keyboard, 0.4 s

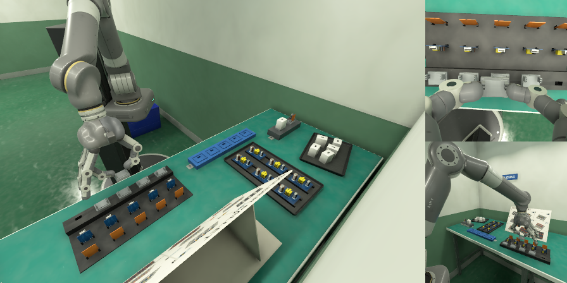R -283 430 413, 17 97 -20, -75 0 -66, 28, tips 0 -28 158, 30 101 173, 0 23 160, -30 101 173. Base. Camera 564, 0 61 80, 100 0 0

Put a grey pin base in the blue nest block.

> d84 r1 w67 e1 x15
